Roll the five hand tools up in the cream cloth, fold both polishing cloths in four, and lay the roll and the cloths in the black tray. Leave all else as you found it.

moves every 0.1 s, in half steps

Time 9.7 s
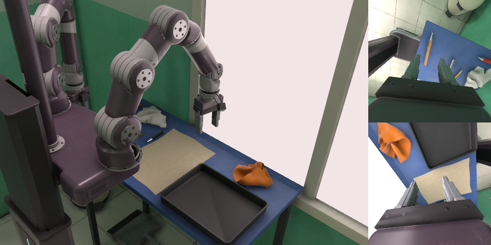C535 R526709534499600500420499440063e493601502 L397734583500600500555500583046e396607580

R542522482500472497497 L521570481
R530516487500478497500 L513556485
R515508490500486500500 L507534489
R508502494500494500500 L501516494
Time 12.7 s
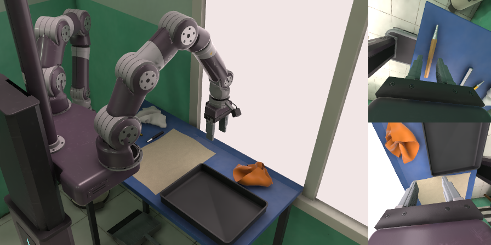C535 R533713531500600500432500427060e498604502 L401759580500600500557500582036e404633593

L499506498
L499504498
L499504498502500499500
L500504500
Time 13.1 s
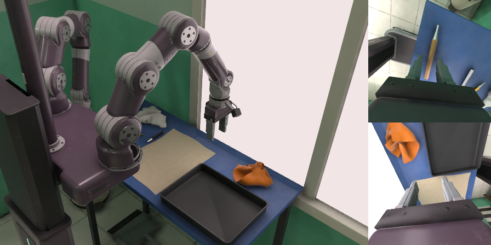C535 R533713531500600500432500427060e498604502 L401761580500600500557500582036e404635593

L500504500
L499506498
L499506498
L499504498
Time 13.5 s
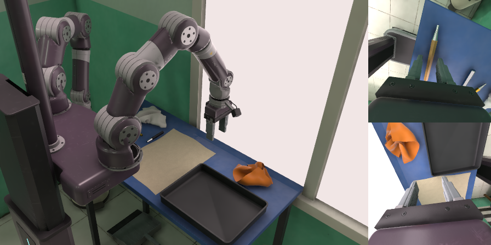C535 R533713531500600500432500427060e498604502 L401762580500600500557500582036e404637594

L499504498
L499504498
L499504498
L499504498
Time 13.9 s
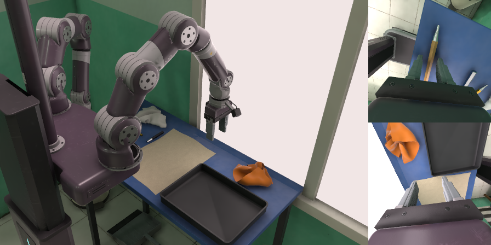C535 R533713531500600500432500427060e498604502 L401764580500600500557500582036e404638594

hold
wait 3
L499500498
L499502498
hold
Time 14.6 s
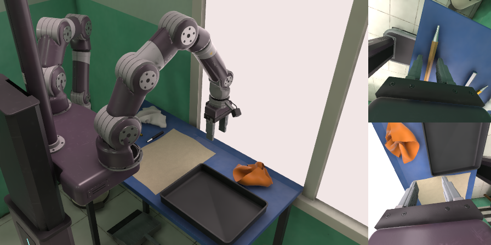C535 R533713531500600500432500427060e498604502 L401764580500600500557500582036e404639594

L502502499
L502504499
L499504498
L499504498
